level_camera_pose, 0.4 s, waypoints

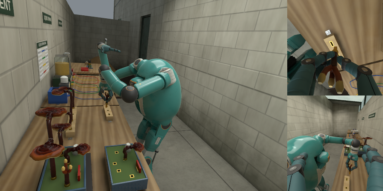R -258 128 1474, 54 7 -84, -84 -2 -55, 126, tips 0 -75 146, 12 74 147, -12 74 147. L -226 449 1188, 3 96 27, -99 -1 15, 4, tips 0 12 145, 12 -8 147, -12 -10 147. Base. Camera 616, 3 31 95, 100 -10 0
R435532618554507416416498445126t500500500i500500500m500500500 L443612547503596527401499515004t500500500i500500500m500500500 B500500500

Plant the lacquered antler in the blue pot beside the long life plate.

R436532618 L449606511512597523410501543000t500489495i500509496m500510496
